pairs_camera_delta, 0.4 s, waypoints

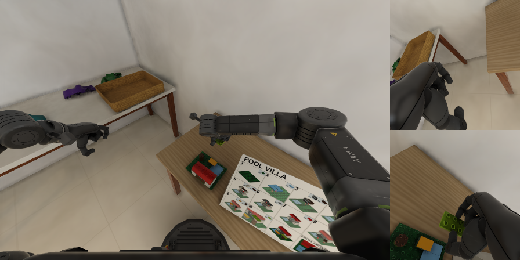R 114 57 668, 0 68 73, 71 -51 48, 16, tips 16 25 107, 17 67 108, 6 45 63, -11 43 56, -22 42 51. L -373 60 512, 0 68 73, -26 71 -66, 32, tips 15 -15 108, 16 -80 109, 7 -44 74, -10 -40 66, -22 -39 59. Base. Head 0 47. Camera 728, 0 -68 -73

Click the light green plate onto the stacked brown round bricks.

R: position x=-64 y=+26 z=+42 rotation rx=+0.1 ry=-2.6 rz=-2.5 grip=-15 thumb thumb_x=+1 thumb_y=+12 thumb_z=-5 index index_x=+2 index_y=-12 index_z=-6 middle middle_x=+0 middle_y=+0 middle_z=+0 ring ring_x=+0 ring_y=+0 ring_z=+0 little little_x=+1 little_y=-1 little_z=+0 | L: position x=+0 y=+0 z=+0 rotation rx=+0.1 ry=+0.0 rz=+0.0 grip=+1 thumb thumb_x=+0 thumb_y=+0 thumb_z=+0 index index_x=+0 index_y=+0 index_z=+0 middle middle_x=+0 middle_y=+0 middle_z=+0 ring ring_x=+0 ring_y=+0 ring_z=+0 little little_x=+0 little_y=+0 little_z=-1 | base forward=+0 left=+0 turn_left=+0.0
